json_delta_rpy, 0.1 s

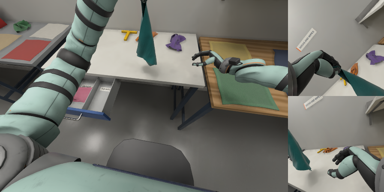R 581 -158 973, 7 88 -47, 99 0 14, 25, tips 12 21 104, 18 58 105, 3 58 105. L 610 95 1181, 47 0 -88, -88 1 -47, 0, tips 13 -39 102, 18 -45 104, 4 -46 104. Base. Head 10 50. Camera 159 12 1305, 49 11 -87, 17 -98 -3

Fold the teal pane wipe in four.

{"left": {"position": {"x": -1.2, "y": -0.7, "z": -0.3}, "rotation": {"roll": 0.0, "pitch": 0.0, "yaw": -2.7}}}
